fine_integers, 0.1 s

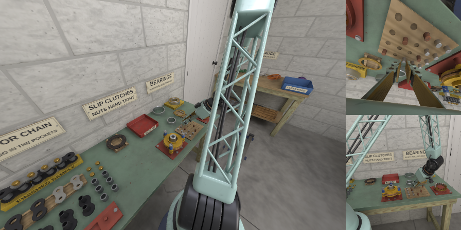R 428 -465 48, 59 25 -77, -38 92 0, 17. Base. Camera 36 144 670, 51 -60 -61, -76 -65 0
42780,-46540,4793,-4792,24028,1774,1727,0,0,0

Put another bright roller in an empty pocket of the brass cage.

42775,-46522,4786,-4779,24029,1776,890,1,-17,0
